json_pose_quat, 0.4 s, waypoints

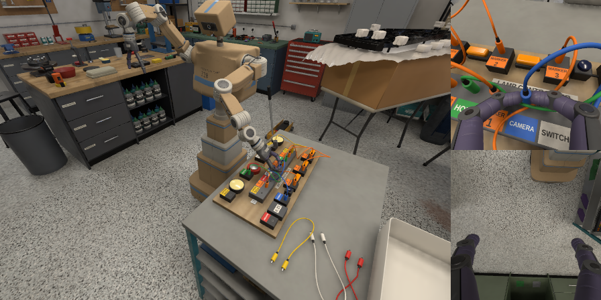R 430 -292 1224, 2 0 -100, 0 100 0, 126, tips 0 -74 146, 0 74 147. L 348 625 898, -23 72 -65, 96 30 -1, 8, tips 0 13 131, 0 -11 132. Base. Camera 1089 846 1551, -64 -48 -60, -60 80 0
{"right": {"position": [0.430, -0.292, 1.224], "rotation": [0.011, 0.001, 1.000, 0.000], "gripper": 0.126, "thumb": [0.000, -0.074, 0.146], "index": [0.000, 0.074, 0.147]}, "left": {"position": [0.348, 0.625, 0.898], "rotation": [0.339, -0.542, -0.730, -0.243], "gripper": 0.008, "thumb": [0.000, 0.013, 0.131], "index": [0.000, -0.011, 0.132]}, "base": [0.000, 0.000, 0.000]}

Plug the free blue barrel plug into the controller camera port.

{"right": {"position": [0.431, -0.291, 1.224], "rotation": [0.011, 0.001, 1.000, -0.001]}, "left": {"position": [0.349, 0.625, 0.897], "rotation": [0.340, -0.541, -0.730, -0.243], "gripper": 0.000, "thumb": [0.000, -0.009, 0.115], "index": [0.000, 0.021, 0.105]}}
